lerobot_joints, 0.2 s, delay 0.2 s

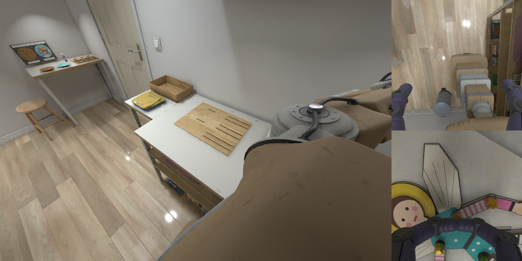R joints 77 124 -124 70 -47 22 -75, -95 -716 31, 0 0 -100, -46 89 0, 0, tips 0 -6 128, 0 4 129. L joints 155 0 -136 81 -59 70 -107, 383 144 411, 0 0 -100, 0 -100 0, 126, tips 0 75 146, 0 -74 147. Torso joints 512. Base. Head -50 45. Camera 70 -64 584, 45 -54 -71, -77 -64 0
{"right_j1.pos": 76.6, "right_j2.pos": 123.8, "right_j3.pos": -124.3, "right_j4.pos": 69.8, "right_j5.pos": -47.4, "right_j6.pos": 22.0, "right_j7.pos": -74.9, "right_grip.pos": 0, "right_thumb_x.pos": 0.0, "right_thumb_y.pos": -5.9, "right_thumb_z.pos": 128.1, "right_index_x.pos": 0.0, "right_index_y.pos": 4.3, "right_index_z.pos": 128.7, "left_j1.pos": 155.4, "left_j2.pos": -0.2, "left_j3.pos": -136.4, "left_j4.pos": 81.4, "left_j5.pos": -58.9, "left_j6.pos": 69.8, "left_j7.pos": -106.5, "left_grip.pos": 100, "left_thumb_x.pos": 0.0, "left_thumb_y.pos": 74.6, "left_thumb_z.pos": 146.0, "left_index_x.pos": 0.0, "left_index_y.pos": -74.0, "left_index_z.pos": 146.6, "t1.pos": 512.4, "forward.pos": 0.0, "left.pos": 0.0, "turn_left.pos": 0.0, "pan.pos": -50.1, "tilt.pos": 45.0}

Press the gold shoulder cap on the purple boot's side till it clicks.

{"right_j1.pos": 78.6, "right_j2.pos": 122.7, "right_j3.pos": -127.1, "right_j4.pos": 68.2, "right_j5.pos": -46.3, "right_j6.pos": 22.3, "right_j7.pos": -75.0, "right_grip.pos": 0, "right_thumb_x.pos": 0.0, "right_thumb_y.pos": 8.0, "right_thumb_z.pos": 118.0, "right_index_x.pos": 0.0, "right_index_y.pos": -19.4, "right_index_z.pos": 111.3, "left_j1.pos": 155.5, "left_j2.pos": -0.7, "left_j3.pos": -136.3, "left_j4.pos": 81.0, "left_j5.pos": -58.9, "left_j6.pos": 70.2, "left_j7.pos": -106.4, "left_grip.pos": 100, "left_thumb_x.pos": 0.0, "left_thumb_y.pos": 74.6, "left_thumb_z.pos": 146.0, "left_index_x.pos": 0.0, "left_index_y.pos": -74.0, "left_index_z.pos": 146.6, "t1.pos": 511.8, "forward.pos": -0.1, "left.pos": 0.0, "turn_left.pos": 0.0, "pan.pos": -49.9, "tilt.pos": 45.0}
